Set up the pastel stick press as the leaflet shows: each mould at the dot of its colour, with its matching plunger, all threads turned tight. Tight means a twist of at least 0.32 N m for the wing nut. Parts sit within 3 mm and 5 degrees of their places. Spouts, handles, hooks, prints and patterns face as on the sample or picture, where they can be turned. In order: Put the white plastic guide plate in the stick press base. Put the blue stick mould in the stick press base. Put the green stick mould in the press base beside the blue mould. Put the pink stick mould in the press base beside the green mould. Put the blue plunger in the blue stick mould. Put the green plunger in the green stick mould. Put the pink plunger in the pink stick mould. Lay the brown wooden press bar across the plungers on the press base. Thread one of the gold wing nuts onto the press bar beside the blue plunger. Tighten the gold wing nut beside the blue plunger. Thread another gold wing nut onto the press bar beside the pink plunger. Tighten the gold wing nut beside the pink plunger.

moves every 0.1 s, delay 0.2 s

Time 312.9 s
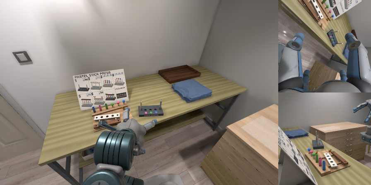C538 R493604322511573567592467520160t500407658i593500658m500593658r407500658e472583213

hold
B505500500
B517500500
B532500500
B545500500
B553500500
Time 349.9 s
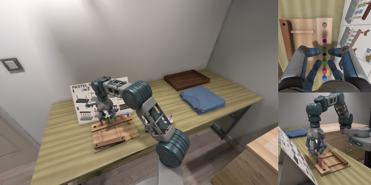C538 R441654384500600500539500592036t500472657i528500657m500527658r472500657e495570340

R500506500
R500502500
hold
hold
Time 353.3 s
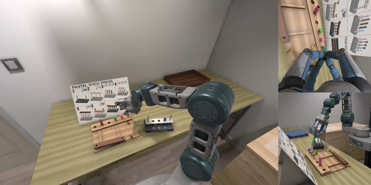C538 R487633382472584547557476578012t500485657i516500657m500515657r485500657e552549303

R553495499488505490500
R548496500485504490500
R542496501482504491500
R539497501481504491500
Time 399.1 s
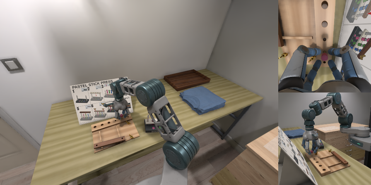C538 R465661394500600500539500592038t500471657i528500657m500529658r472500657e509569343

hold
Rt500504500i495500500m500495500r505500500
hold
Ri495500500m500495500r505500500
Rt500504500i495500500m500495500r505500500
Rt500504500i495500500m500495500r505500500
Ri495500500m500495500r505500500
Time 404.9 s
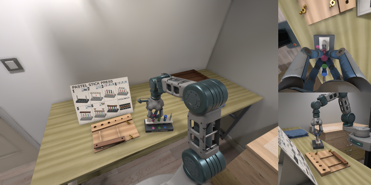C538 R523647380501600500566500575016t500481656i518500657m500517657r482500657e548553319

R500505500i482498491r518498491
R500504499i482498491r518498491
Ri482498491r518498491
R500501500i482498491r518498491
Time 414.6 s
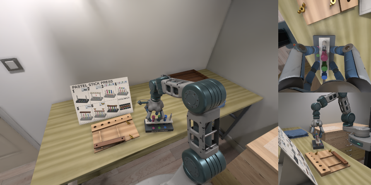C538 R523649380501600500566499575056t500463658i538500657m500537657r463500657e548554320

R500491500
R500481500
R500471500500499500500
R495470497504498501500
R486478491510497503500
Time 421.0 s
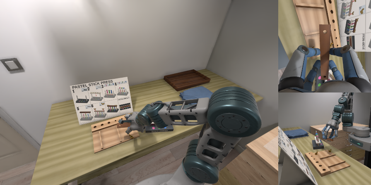C538 R493644363472584546560479577039t500472656i530500657m500530657r471500657e558549295

R545485521489505489500
R541487520485504490500
R537488519483503491500
R534489518482503492500
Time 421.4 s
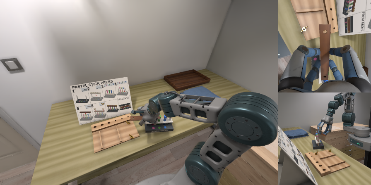C538 R510639370484590540562477575039t500472656i530500657m500530657r471500657e560549293

R532490516482503493500
R528496515483503495500
R524505513485502496500e494509535
R517512509489502497500t500513495m501479491
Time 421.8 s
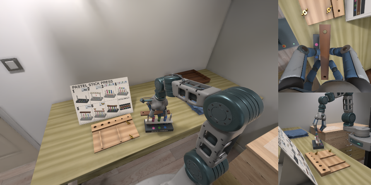C538 R527634377497599514564491577039t500472656i530500657m500530657r471500657e555550306

R509515504494502499500m501479491
R502512501m501479491
Rm501479491
Rm501479491
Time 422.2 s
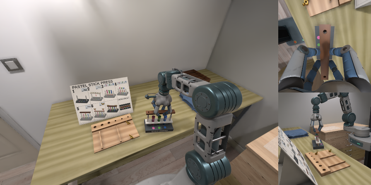C538 R533638380500600500565500576039t500472657i530500657m500530657r471500657e554552314

Rm501479491
Rm502479491
Rm502479491
R499500500m502479491
R499501500501500499500m502479491
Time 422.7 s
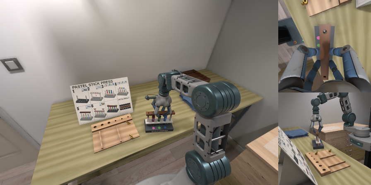C538 R534640380500600500566500575039t500472657i530500657m500530657r471500657e554553314

R499502500m502479491
Rm502479491
R499502499m502479491
R500503499m502479490
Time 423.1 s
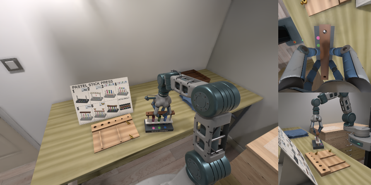C538 R533640380501600501566499575039t500472657i530500657m500530657r471500657e554552314

R500504500m502479490
R500504501m502479490
R500505500m502479491
R500505500m502479491
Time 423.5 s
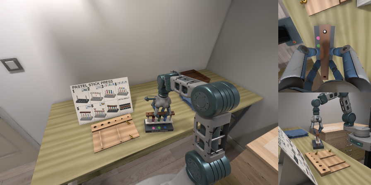C538 R533642380501600501566499575039t500472657i530500657m500530656r471500657e553553315

R500506500m502479491
R500506500m502479491
R500506500m502479490
R500505500m502479490
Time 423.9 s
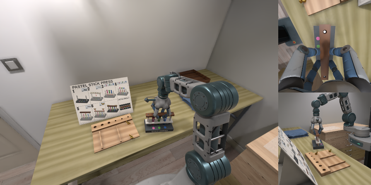C538 R533644380501600501566499575039t500472657i530500657m500530657r471500657e553553315

R500504500m502479490
R500503500m502479490
Rm502479490
Rm502479491
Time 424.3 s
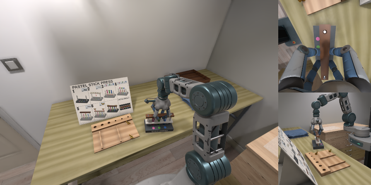C538 R533646380501600501566499575039t500472657i530500657m500530656r471500657e553553316

Rm502479491
Rm502479490
Rm503479490
Rt500507498i488500496m501489496r510500496
Rt500499500i500500501m500500501r499500500
R500501500t500498500i502500500m500502500r498500500
Rt500496500i504500500m500504500r496500500
Rt500492500i507500499m500507499r493500500
Rt500491500i508500500m500509500r491500500
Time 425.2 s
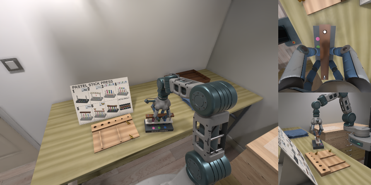C538 R533646380500600501566499575042t500470657i531500658m500531657r470500657e553553316

Ri506500500m500506500
Rt500498500i502500500m500502500r497500500
R500496500
R500491500m500499500
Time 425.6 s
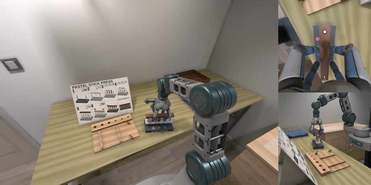C538 R533646380501600501566499575059t500461657i539500657m500539657r461500657e553553316

R500486500
R500485500
R500488500
hold
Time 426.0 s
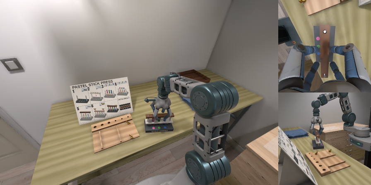C538 R533643380500600501566499576058t500461657i539500657m500539657r461500657e553553315

hold
hold
R499494501501501500500t500511500i489500500m500490500r511500500
R496489500502503500500
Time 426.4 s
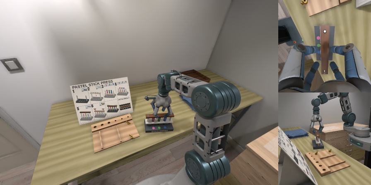C538 R533640380501600501566499576058t500461657i539500657m500538657r461500657e553552314

R490487500506504501500t500511500i489500500m500489500r511500500
R483490500511505503500t500510500i489500500m500489500r511500500
R477494500515505504500t500504500i495500500m500496500r504500500
R473498500516506506500t500504500i495500500m500496500r504500500
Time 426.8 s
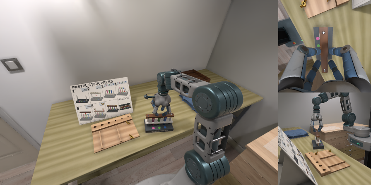C538 R531637380500600505568496573039t500472657i529500657m500530657r471500657e554551311

R469499500516506508500t500501500m500499500
R465500501515506509500t500506498i491500497m500492497r508500497
R458500501512506510500t500502499i497500499m500498499r503500499
R451500503506507511500t500507497i489500495m500490496r510500496
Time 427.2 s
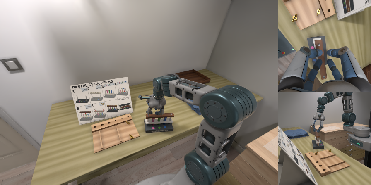C538 R518635381492595530576486564027t500478657i523500657m500524657r477500657e555549301

R449499504498508508500t500500501i499500500m500500501r501500500
R450499505490508504500t500505498i492500496m500492497r508500497
R455500505485507500500t500496502i506500503m500506503r495500503
R462502504484507497500m500504503
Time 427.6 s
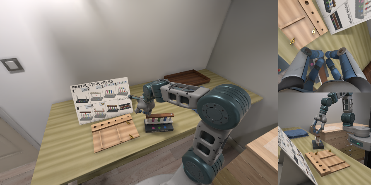C538 R501635383485592537583492556015t500483655i515500654m500517654r484500654e551549305

R468506503484507495500
R472511503485507494500i504500502
R477518503487507494500m500501500e466518533
R482523503489507494500
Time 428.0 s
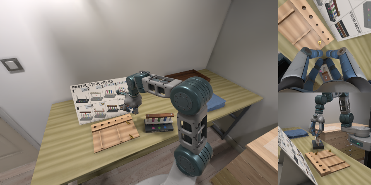C538 R483636384492599514589501546023t500479657i520500657m500521658r479500657e531554323

R489525501493507496500
R493526501497506498500
R498525500499505499500
R500525500499505500500
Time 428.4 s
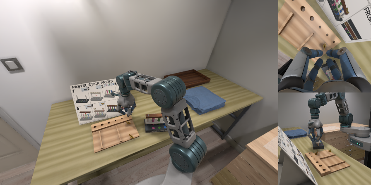C538 R477646384500600501593500536023t500479657i521500658m500522657r479500657e522560332

R500525500500505501500
R500524500500504501500
R501520500500504500500
R500515500
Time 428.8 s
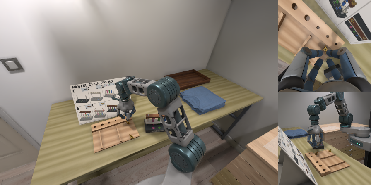C538 R476656384500600500595500530023t500479657i521500658m500522657r479500657e520563335

R500508500501501500500
hold
hold
hold
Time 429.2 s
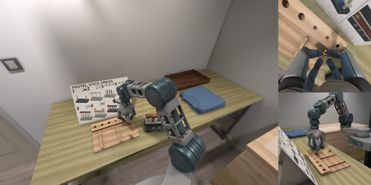C538 R476662384500600500596500527023t500479657i521500658m500522657r479500657e519564336

hold
R502504500t500504500i495500500m500495500r505500500
R503507501500499500500
R503510501t500504500i496500500r504500500
R502510501500499500500t500503499i495500498m500495498r505500498
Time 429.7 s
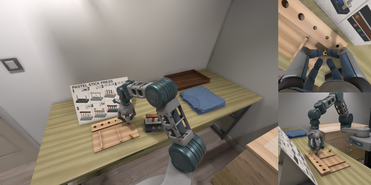C538 R477663384500600500596500527020t500481657i519500658m500520657r481500657e519564337

R501509500500499500500t500499500i499500500m500499500r501500500
R501508500t500500501
R500505499t500500501i501500501r499500501
R500502499
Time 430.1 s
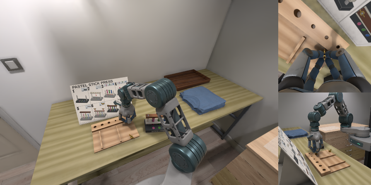C538 R477667385500600500596500528013t500483657i515500657m500516657r485500657e518565338

R501502497
R502503496
R502502495
R501501495
